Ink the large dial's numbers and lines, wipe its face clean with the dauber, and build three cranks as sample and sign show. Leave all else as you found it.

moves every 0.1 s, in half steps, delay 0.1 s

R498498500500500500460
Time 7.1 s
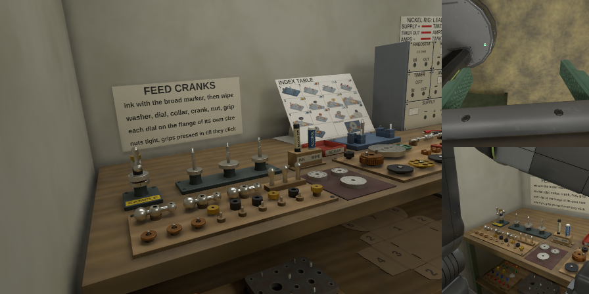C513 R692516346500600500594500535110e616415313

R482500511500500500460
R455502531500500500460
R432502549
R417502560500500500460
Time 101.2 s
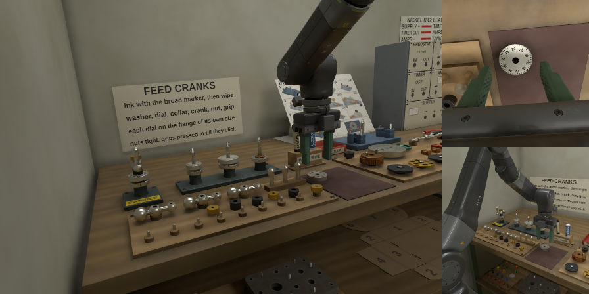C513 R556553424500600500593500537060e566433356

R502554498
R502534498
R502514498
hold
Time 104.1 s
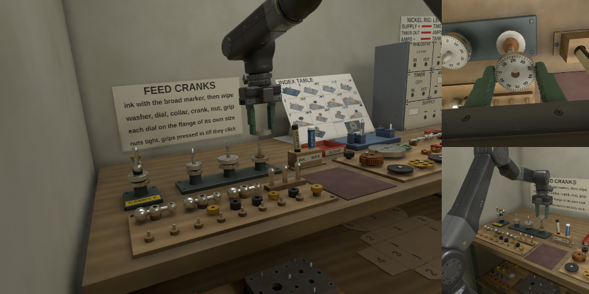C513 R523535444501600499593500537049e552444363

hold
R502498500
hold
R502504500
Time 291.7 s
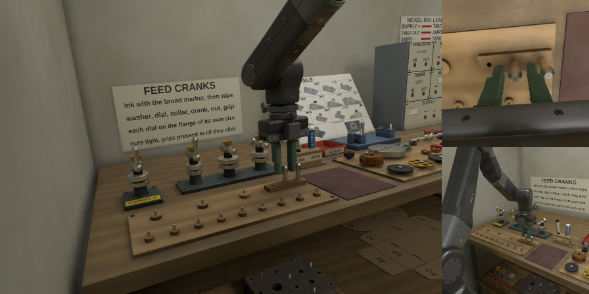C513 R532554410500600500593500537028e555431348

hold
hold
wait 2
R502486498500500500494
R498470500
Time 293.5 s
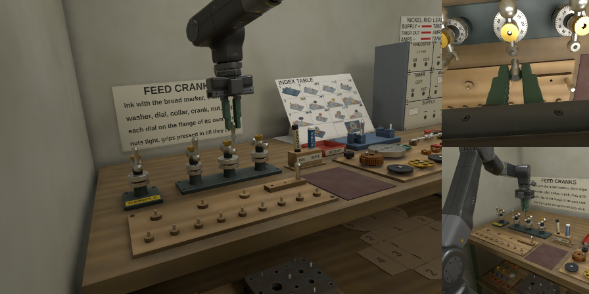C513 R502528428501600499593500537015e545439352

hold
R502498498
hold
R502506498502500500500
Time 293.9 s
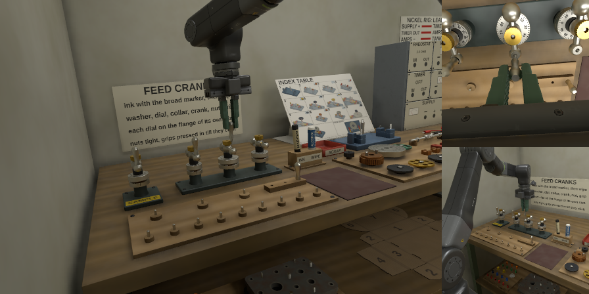C513 R501528429500600500593500537015e544439352

R504522497502500498500
R504528497502500498500
R502522500
R502512500
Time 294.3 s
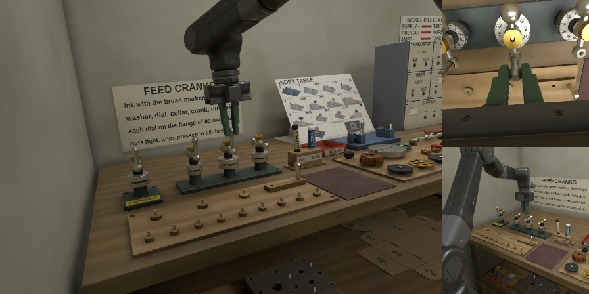C513 R502532428502600501593498537015e544440353

R502510500
R502508500
hold
hold
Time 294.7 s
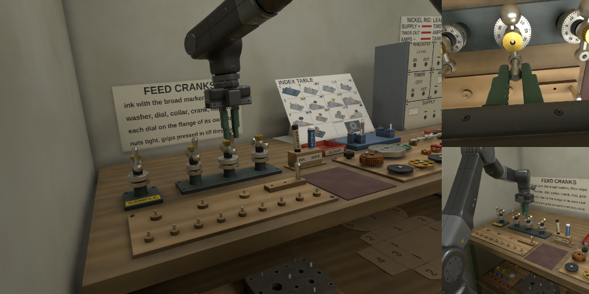C513 R502534429501600501593498537015e543441353

R502498500
hold
hold
hold
R502498498500500500510
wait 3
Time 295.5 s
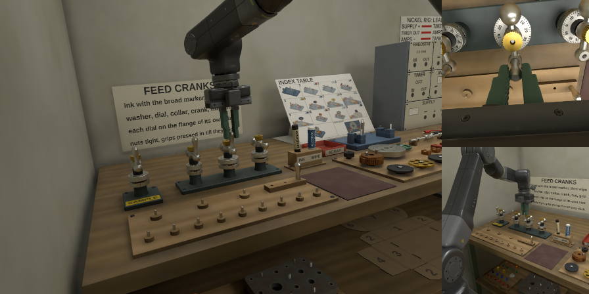C513 R502534429502600500593498537015e543441353

hold
hold
R502490500
R502472500
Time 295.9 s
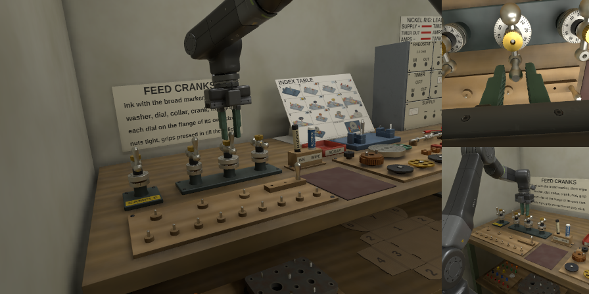C513 R501534428502600500593498537025e543441353

R515460493
R543466482500500500503
R568486473
R582510469
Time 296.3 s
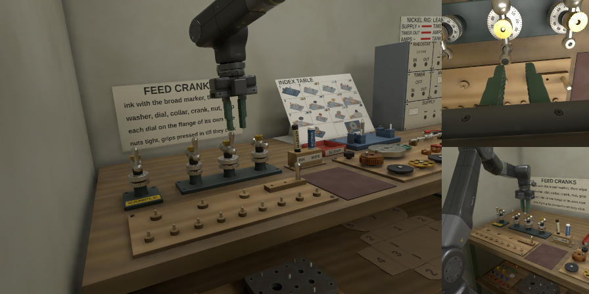C513 R507528426502600501593498537025e546437350

R584530469500500502500
R582542469
R582546469
R579546467498500500500
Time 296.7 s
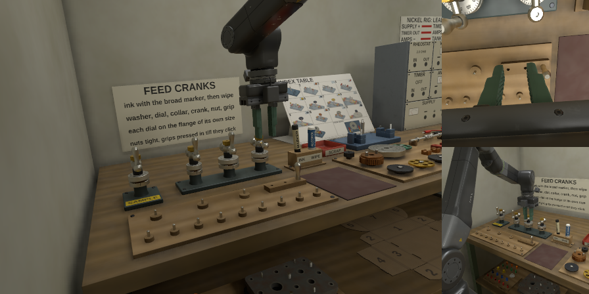C513 R525535420501600501593499537028e556430346

R574542470
R561534477
R542524482
R521510490500500500500
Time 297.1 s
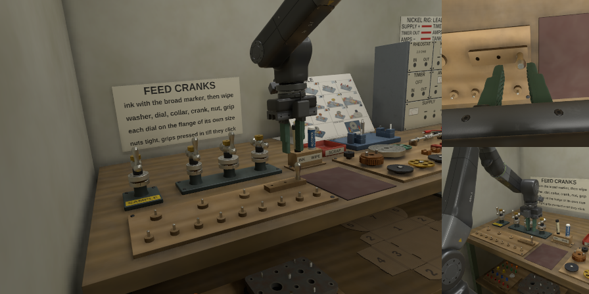C513 R539544414500600500593500537028e561428345

hold
hold
R500516498
R500534498
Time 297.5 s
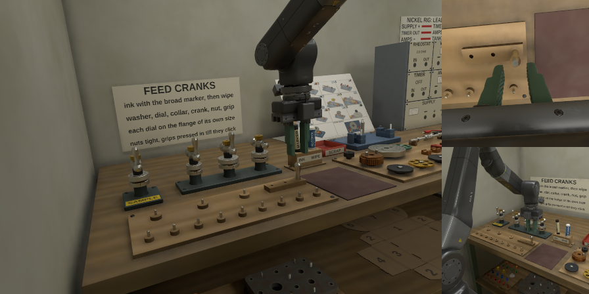C513 R541545414500600500593500537028e562427345

R500542498
R502540498
R502526498
R502510498
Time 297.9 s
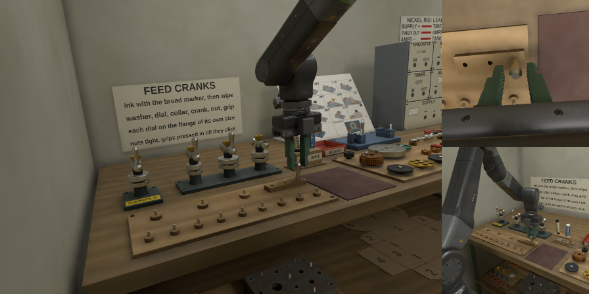C513 R541554414500600500593500537028e560430349

hold
hold
R500498500500500500481
hold
hold
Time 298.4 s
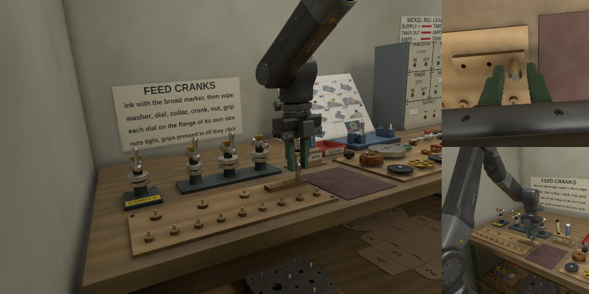C513 R541554414500600500593500537028e559431350

hold
hold
hold
R502486498500500500494
R500470500
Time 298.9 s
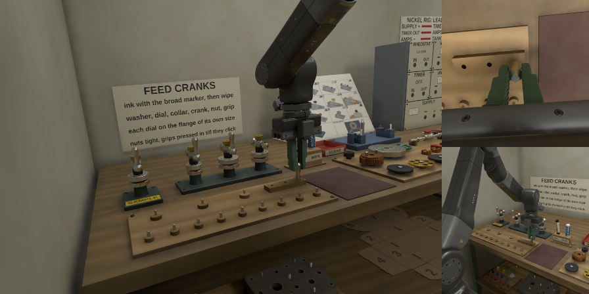C513 R541554414500600500593500537015e559431350

R489448518
R474430537
R465426553
R460428560
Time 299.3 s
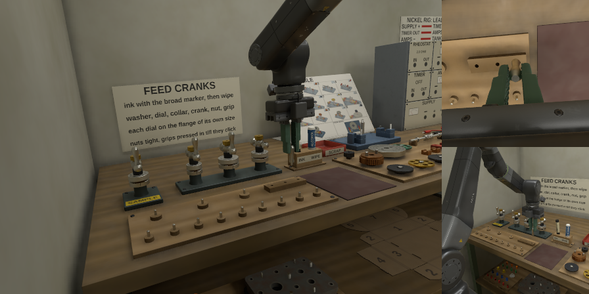C513 R537542419500600500593500537015e561429348

R455434567
R455440567
R463462555
R473484540
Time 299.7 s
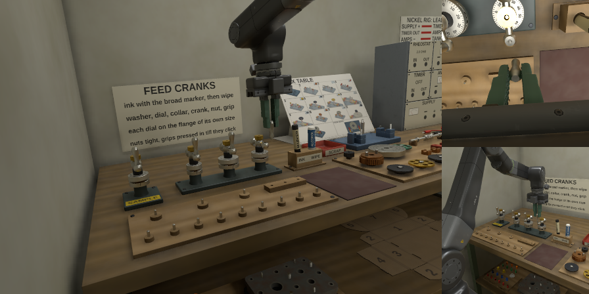C513 R527528434500600499593500537015e557434353

R486496521502500502500
hold
hold
hold
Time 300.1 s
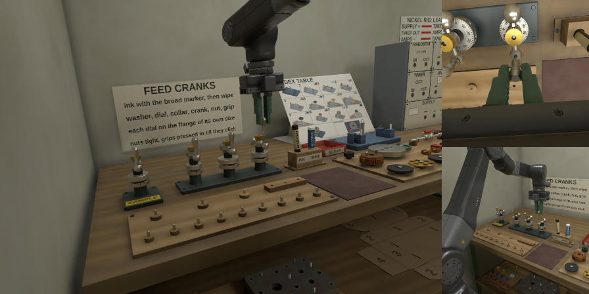C513 R525528438500600500593500537015e555437356

R502514500
R502528498498500502500
R502526498
R502516498
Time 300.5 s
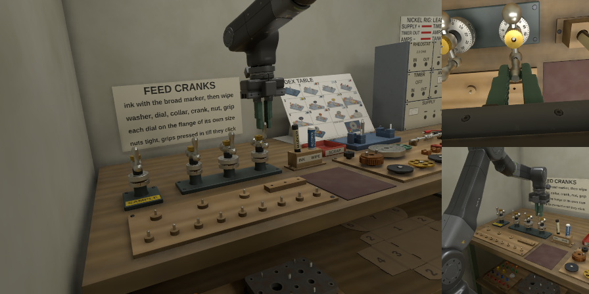C513 R525532438499600499593501537015e555438357

R502510498
R502510498
R502506500
hold
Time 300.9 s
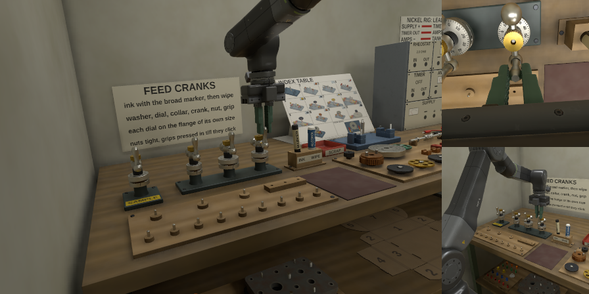C513 R525534438499600499593501537015e554438358

hold
R500502498500500500510
hold
hold
R502500498
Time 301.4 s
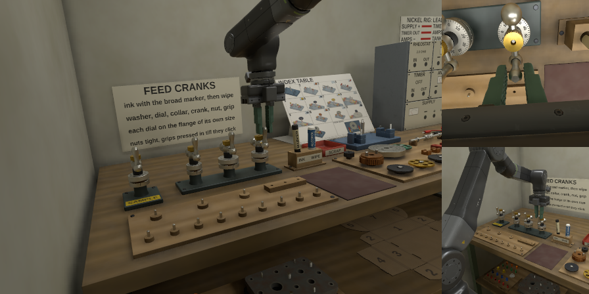C513 R525535438499600499593501537025e554439358

R502492498
R502472498502500498500
R502454498
R502464498
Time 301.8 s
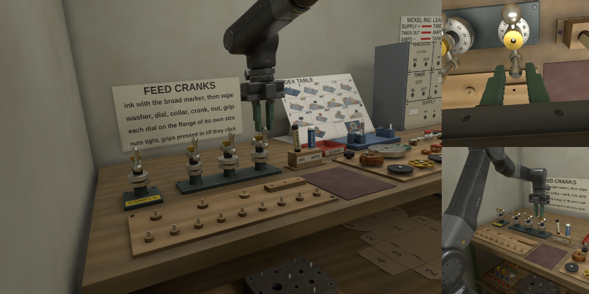C513 R525531438500600500593500537025e554438357

R502486498
hold
hold
R502498498500500500475
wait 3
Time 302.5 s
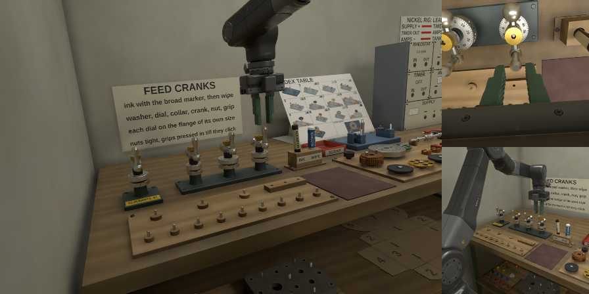C513 R525528438500600500593500537025e555437356

hold
hold
hold
hold
R502508498
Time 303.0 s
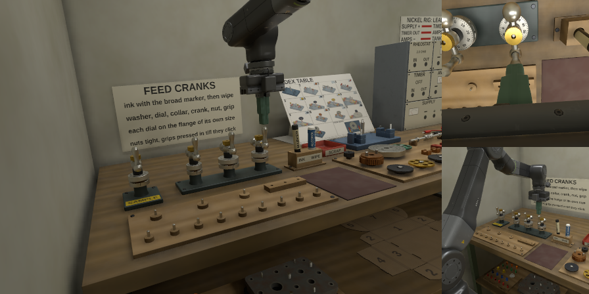C513 R525528438500600500593500537000e555437356

R502518498
R502522500
R502520500
R502522500
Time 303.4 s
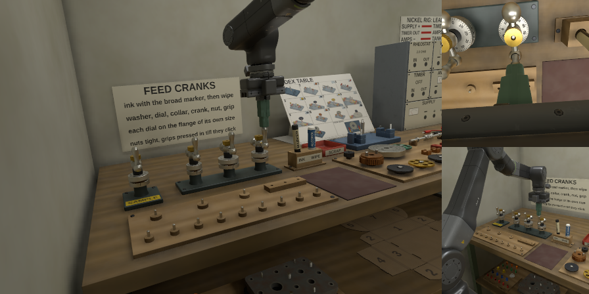C513 R525530438500600500593500537000e555437357

hold
R502522500
hold
R502518500
R502502500
R496484499
R469468487
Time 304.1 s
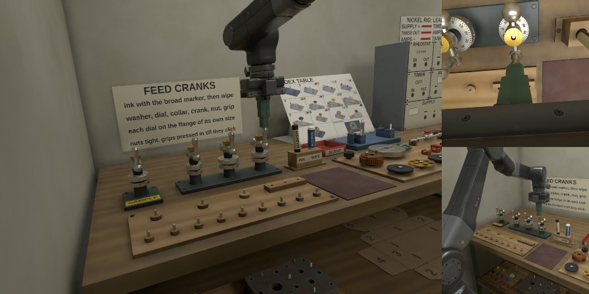C513 R525530437500600500593500537000e555438357

R440464472
R420476464
R414494463
R428512470
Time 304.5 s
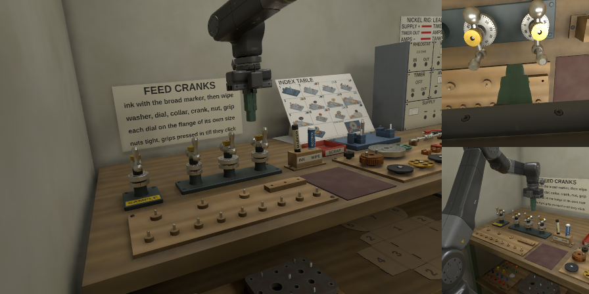C513 R513524433500600500593500537000e550437353

R452524480
R478526490
R495522495
R502522498
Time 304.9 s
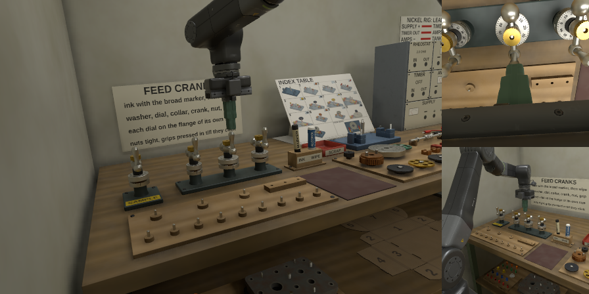C513 R502529429500600500593500537000e544439352

R502520498
R502522498
hold
hold
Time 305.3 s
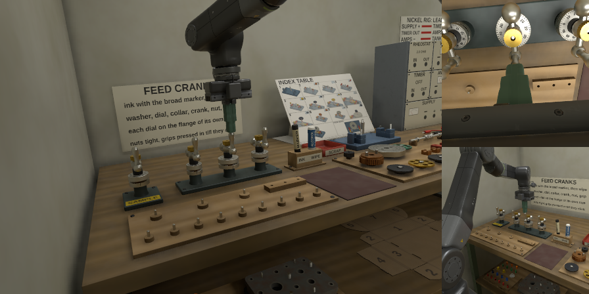C513 R502530428500600501593500537000e544440353

R502502498
R497484496
R469468485
R440462472
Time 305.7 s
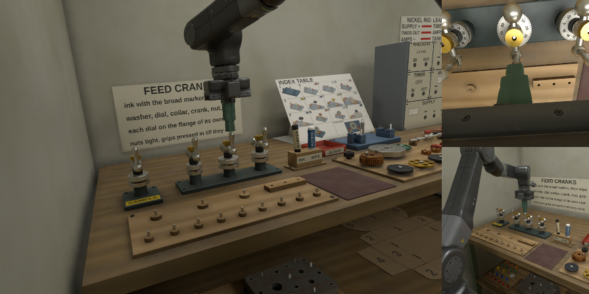C513 R500528428500600500593500537000e544440352

R421476466
R414496465
R428514470
R451524478
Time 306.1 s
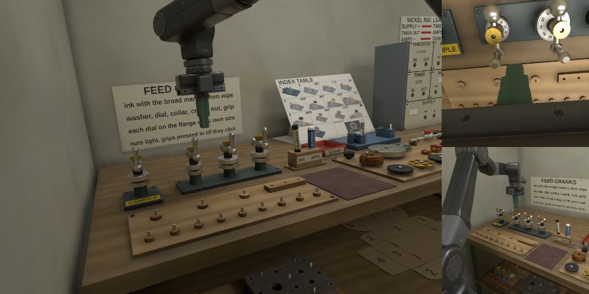C513 R483525421500600500593500537000e537442349

R477524488
R495522495
R504522499
R504520499
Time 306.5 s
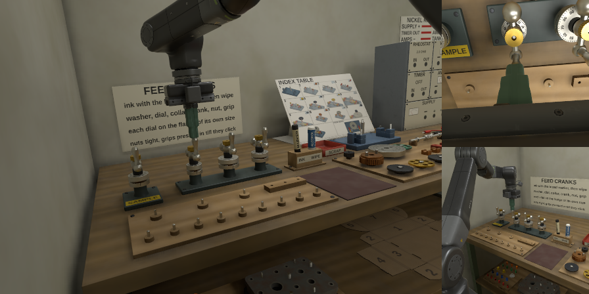C513 R478530419500600500593500537000e532445349

R504520499
hold
hold
R504500499
R508478501500500500540
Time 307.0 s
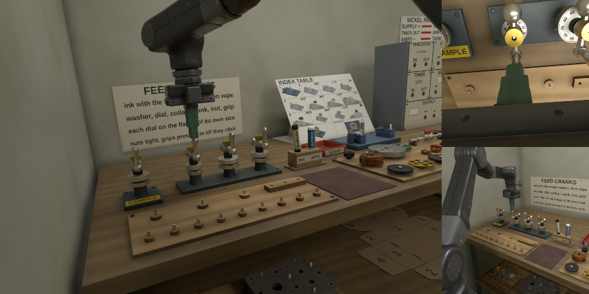C513 R478530419500600500593500537000e532445349

R525450506500500500540
R545434512500500500540
R560436518500500500540
R567446520500500500540
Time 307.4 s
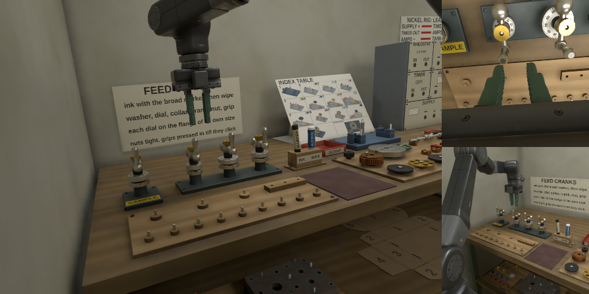C513 R484520421500600500593500537038e536442348

R571448520500500500524
R568452518
R555460514
R539470511
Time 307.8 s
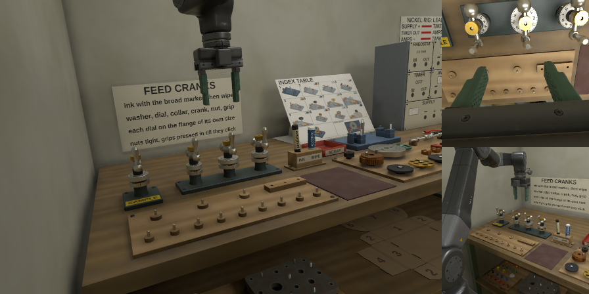C513 R498510426500600500593500537070e545436348

R519484507
R509494503
hold
hold
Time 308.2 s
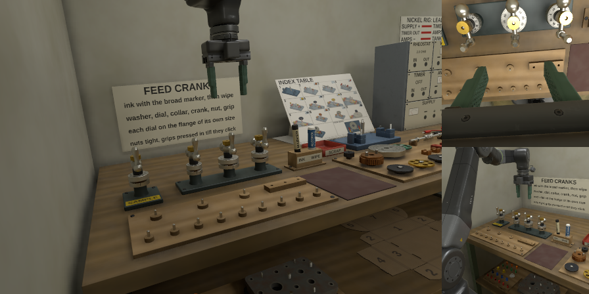C513 R502507427500600500593500537070e548435348

hold
hold
hold
R502498498
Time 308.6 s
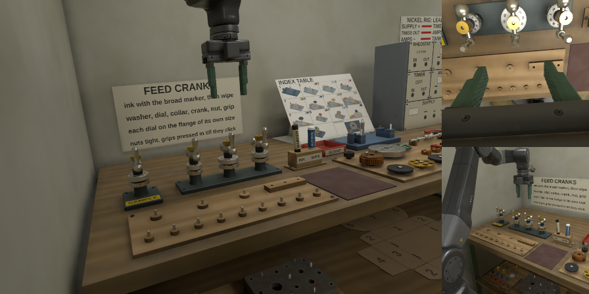C513 R502507427500600500593500537070e548435348

hold
hold
hold
hold
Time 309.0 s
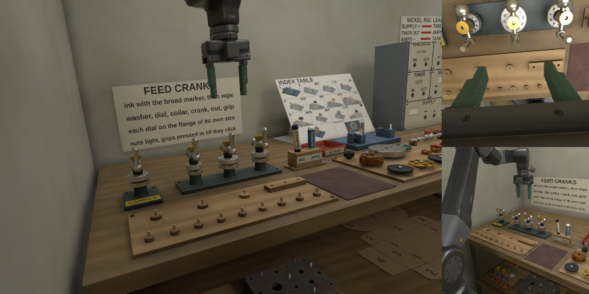C513 R502507427500600500593500537070e548435348

done
